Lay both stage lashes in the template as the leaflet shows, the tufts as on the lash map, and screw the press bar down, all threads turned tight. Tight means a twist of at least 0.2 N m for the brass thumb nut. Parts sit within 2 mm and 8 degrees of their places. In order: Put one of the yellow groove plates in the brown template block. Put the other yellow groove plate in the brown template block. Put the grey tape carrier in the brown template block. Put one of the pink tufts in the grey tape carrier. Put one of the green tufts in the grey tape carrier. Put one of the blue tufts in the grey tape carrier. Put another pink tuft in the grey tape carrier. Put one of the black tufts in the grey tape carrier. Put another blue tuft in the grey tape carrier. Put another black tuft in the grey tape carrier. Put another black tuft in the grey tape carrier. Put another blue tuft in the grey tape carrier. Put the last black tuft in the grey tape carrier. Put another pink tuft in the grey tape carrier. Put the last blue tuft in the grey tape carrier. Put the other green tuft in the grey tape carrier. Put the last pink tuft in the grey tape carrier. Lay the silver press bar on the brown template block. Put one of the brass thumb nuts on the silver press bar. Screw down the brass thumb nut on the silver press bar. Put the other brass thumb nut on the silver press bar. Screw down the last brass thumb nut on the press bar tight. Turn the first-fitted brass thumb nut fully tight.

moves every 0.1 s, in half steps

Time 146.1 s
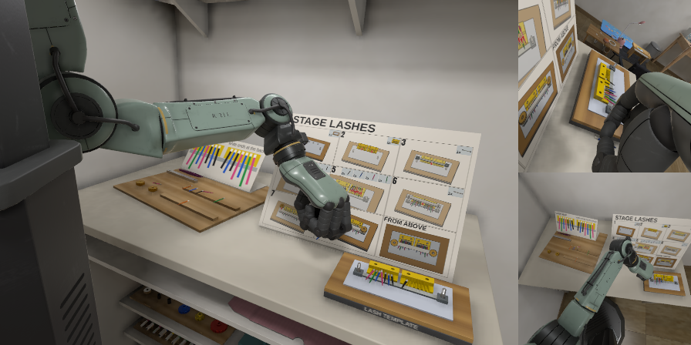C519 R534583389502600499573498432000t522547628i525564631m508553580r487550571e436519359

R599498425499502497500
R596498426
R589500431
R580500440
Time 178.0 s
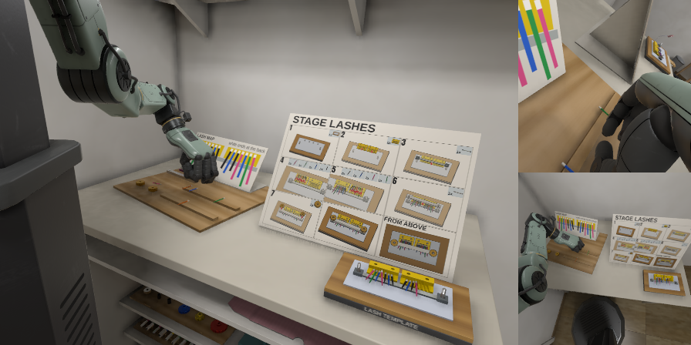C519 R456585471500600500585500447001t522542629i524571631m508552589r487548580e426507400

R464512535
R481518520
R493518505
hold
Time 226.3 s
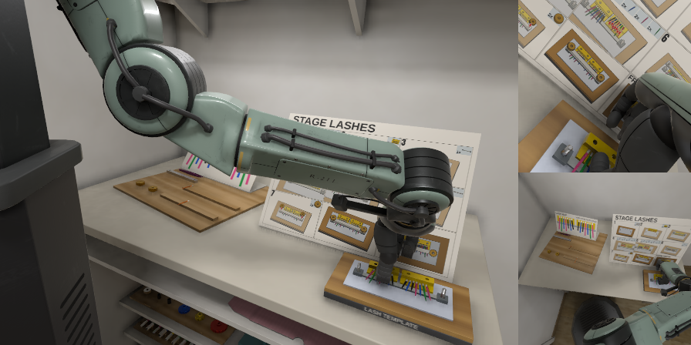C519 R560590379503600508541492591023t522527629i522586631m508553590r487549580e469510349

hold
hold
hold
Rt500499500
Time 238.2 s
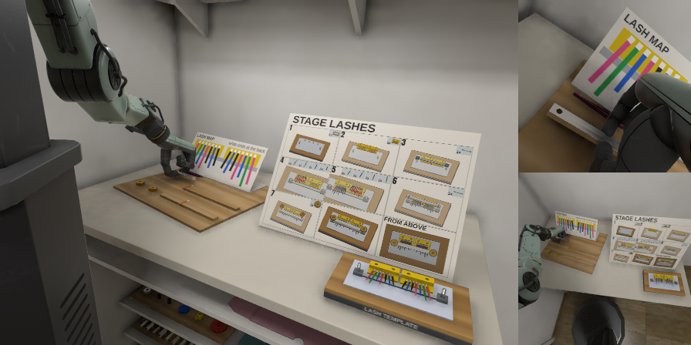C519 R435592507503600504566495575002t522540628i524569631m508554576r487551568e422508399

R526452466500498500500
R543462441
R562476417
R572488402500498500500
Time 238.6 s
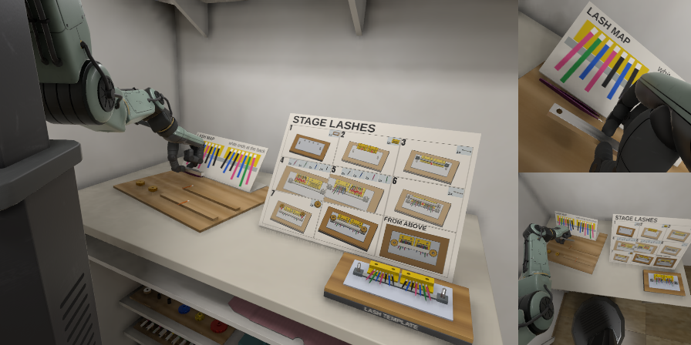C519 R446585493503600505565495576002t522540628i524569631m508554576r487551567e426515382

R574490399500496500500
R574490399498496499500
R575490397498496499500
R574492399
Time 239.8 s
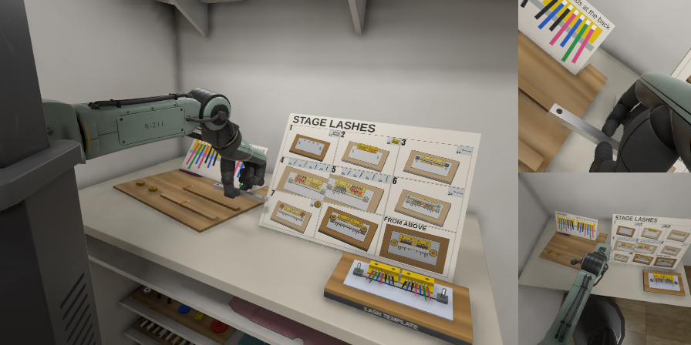C519 R492578431502600505558495582002t522540628i524569631m508554576r487551567e415519341

R567498431498498499500
R570500433498496499500
R574500434
R578500430498498499500
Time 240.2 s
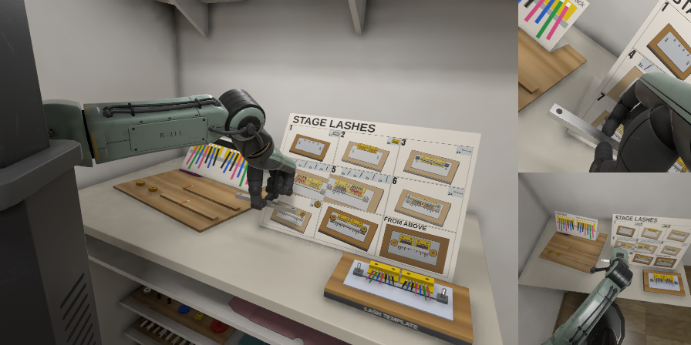C519 R508578415502600505556494583002t522540628i524569631m508554576r487551567e416519346

R583500426498496499500
R587500423
R592500421497498501500
R594500418497496501500
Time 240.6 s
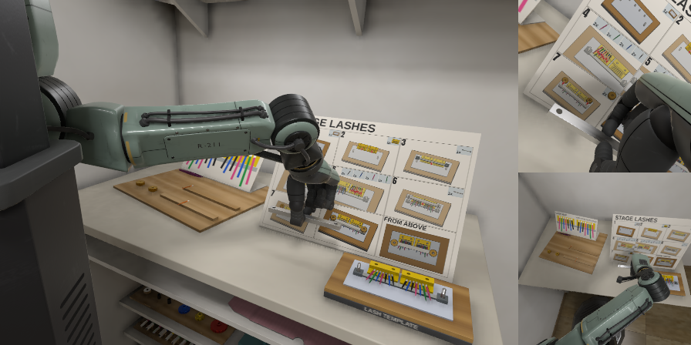C519 R528578398502600506553494584002t522540628i524569631m508554576r487551567e428520352

R595500416
R594500418498498499500
R592500417498496499500
R587498421
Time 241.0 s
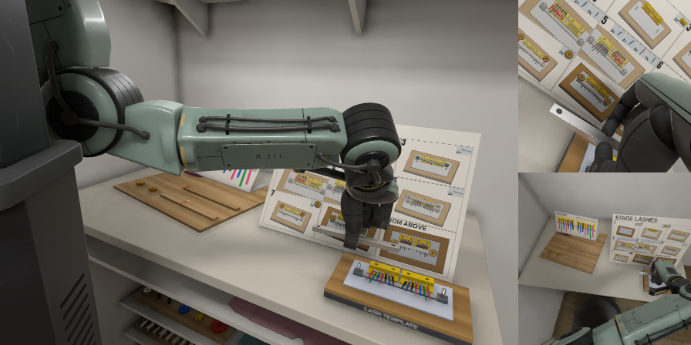C519 R549578379502600506551494586002t522540628i524569631m508554576r487551567e448517351

R579498428
R566508442496498498500
R550520456
R530526473498500499500
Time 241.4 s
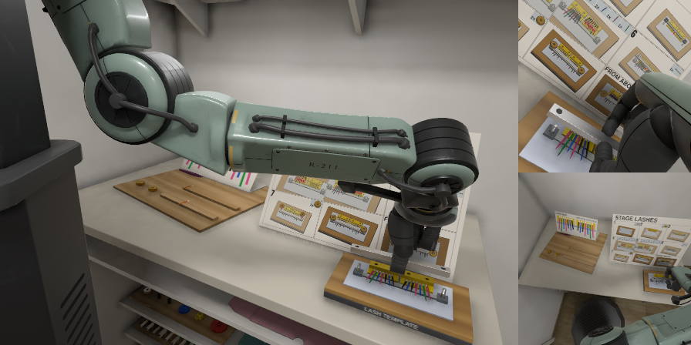C519 R562581367502600505550494587002t522540628i524569631m508554576r487551567e465512346

R512528490
R501522498
hold
hold
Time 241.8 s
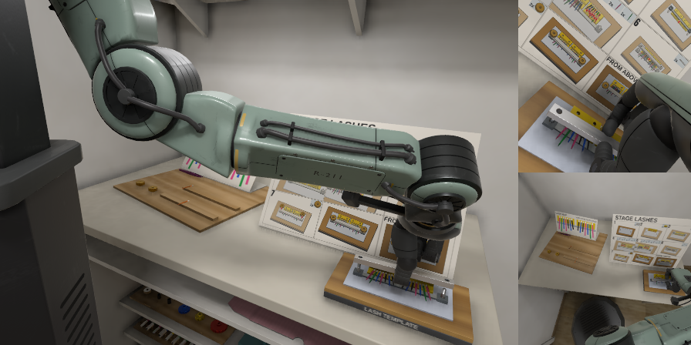C519 R563585366502600505550495586002t522540628i524569631m508554576r487551567e468510346

hold
R499500502
R499502502505506498500
R499502502511510497500
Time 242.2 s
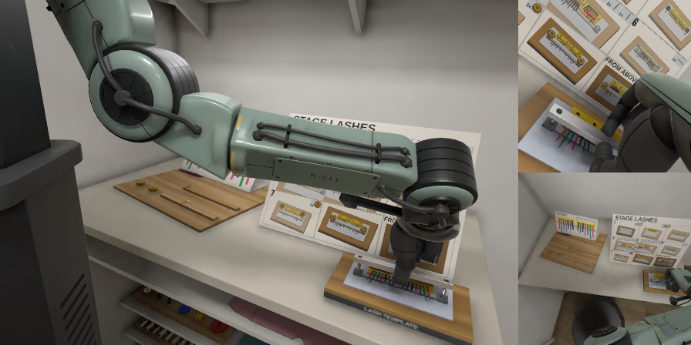C519 R563585367503600507552492585002t522540628i524569631m508554576r487551567e467511346

R499502502509506496500
hold
hold
hold
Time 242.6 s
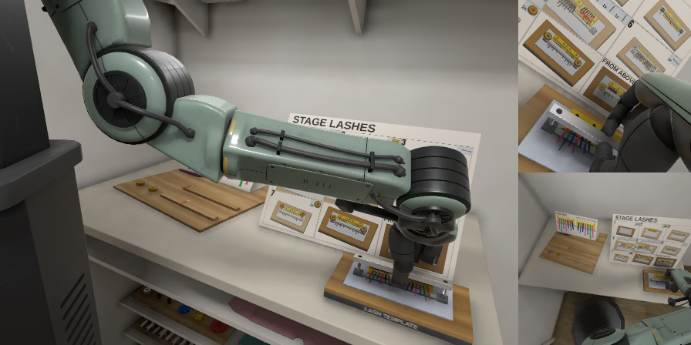C519 R563586367505599510554489584002t522540628i524569631m508554576r487551567e465511345

R500502500
hold
R499502497503500499500
hold
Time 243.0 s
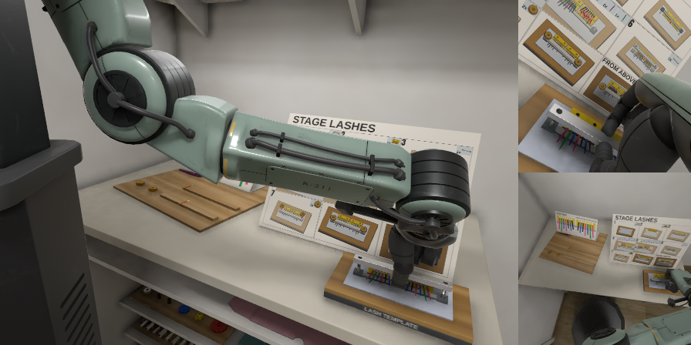C519 R563586367505599511553488584002t522540628i524569631m508554576r487551567e466511345

R500504500500500500500
hold
R499504502
R500502500500496500500
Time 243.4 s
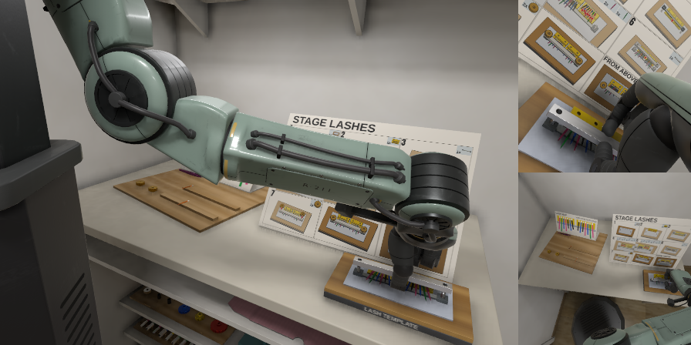C519 R563587367505599511553488584002t522540628i524569631m508554576r487551567e466511345

R500502500
R500502500500502500500
R500502500500506500500
R497500501500506500500
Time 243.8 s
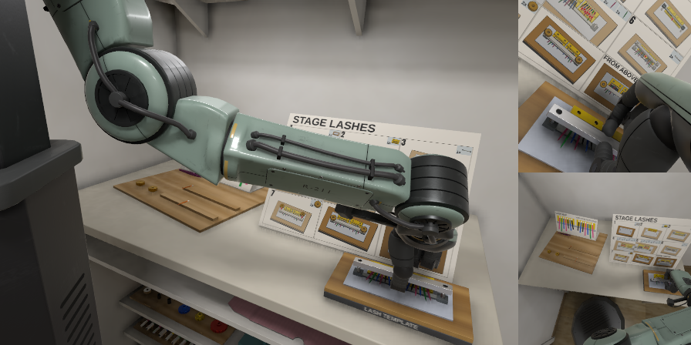C519 R563588367505599511554488583002t522540628i524569631m508554576r487551567e466511345

R497500501
R500502500500498500500
R500502500500496500500
R500502500
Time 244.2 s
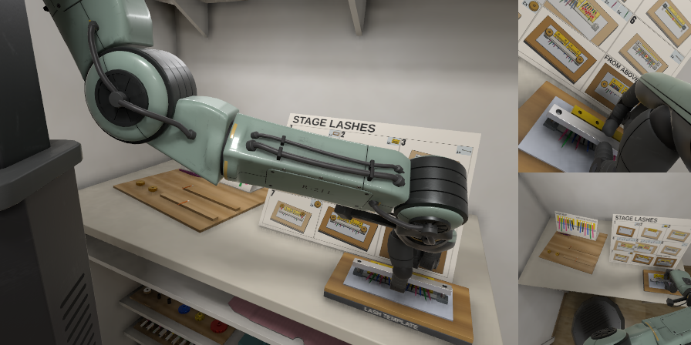C519 R563588367505599511554488584002t522540628i524569631m508554576r487551567e466511345

R500502500
hold
hold
R500504500
R500506500
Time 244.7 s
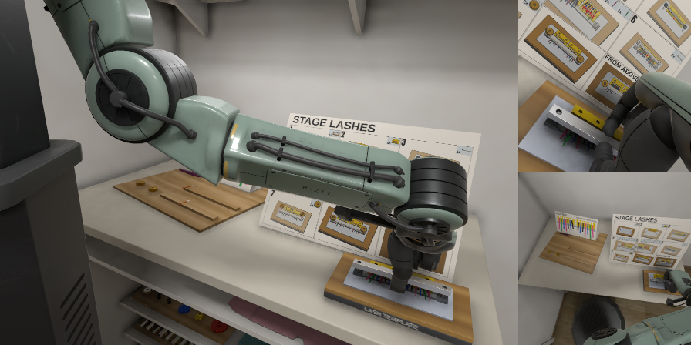C519 R563589367505599511554488584002t522540628i524569631m508554576r487551567e466511345

R500504500
hold
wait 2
Rt501504498i501497498
Rt500500499i500499500
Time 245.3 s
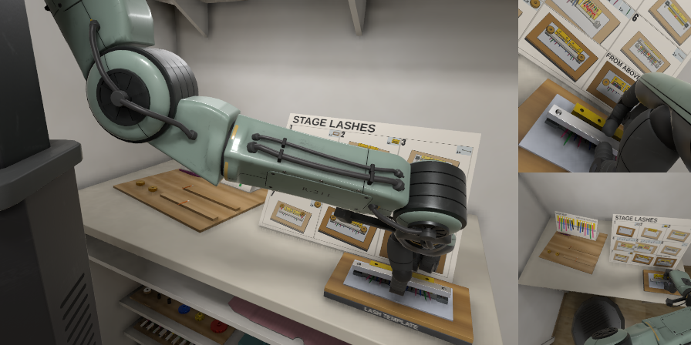C519 R563589367505599511554488584002t522540628i524569631m508554576r487551567e466511345

R498500499t500499500i500501500
Rt500499500
Rt500499500i500501499
Rt500499500i500501500
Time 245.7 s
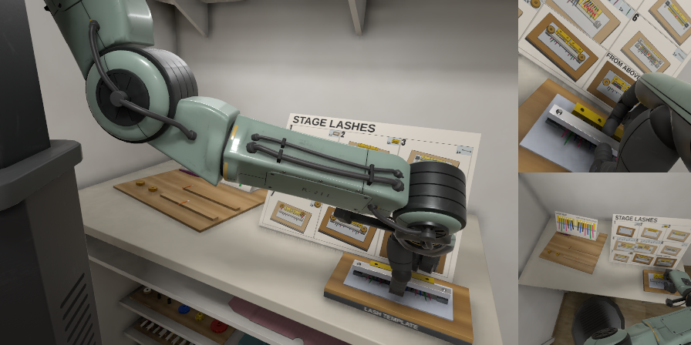C519 R563589367505599511554488584004t522539628i524570631m508554576r487551567e466511345

Rt500498500i499503500m500500501r500500501
Rt500499500i499504500m500499506r500498506
Rt500501501m500500507r500497508
Rm500500507r500497508
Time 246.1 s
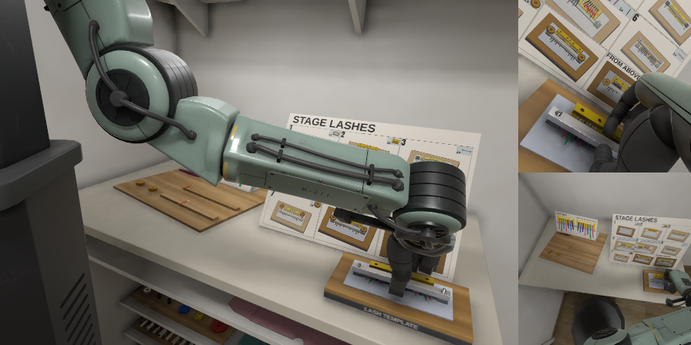C519 R563589367505599511554488584007t522538628i524574631m508553581r487549573e466511345

Rt500501500m500500507r500499506
Rm500499506r500500504
Rm500500503
Rm500500502
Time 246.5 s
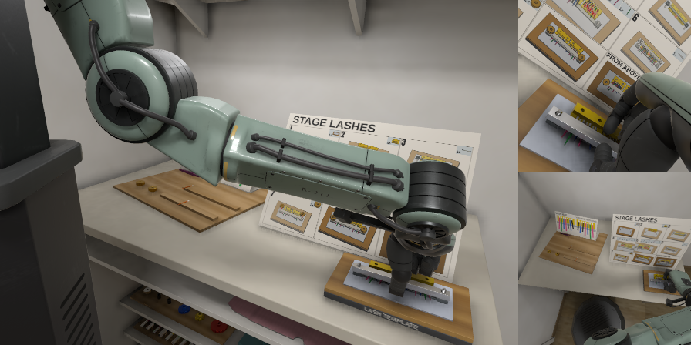C519 R563589367505599511554488584006t522539629i524574631m508553588r487548579e466511345

R500496500r500500501
R500494500
R500488500
R500482500
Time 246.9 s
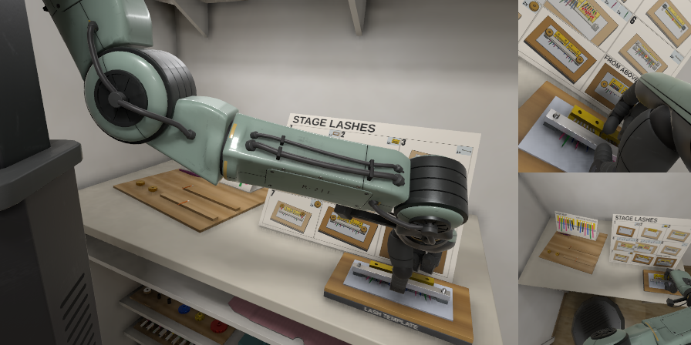C519 R563587367505599511554488584006t522539629i524574631m508553589r487548580e466511345

R500484500
hold
hold
R500500500
hold
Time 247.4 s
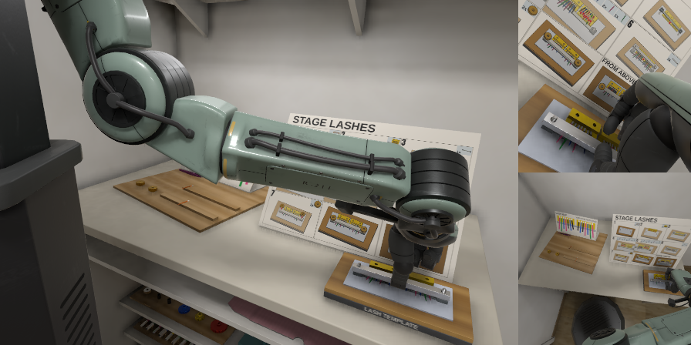C519 R563586367505599511554488584006t522539629i524574631m508553589r487548580e465511345

R496490503t500496500i500504500
R492476507t500492501i499507500
R477474519t500491501i499508500
R451482538
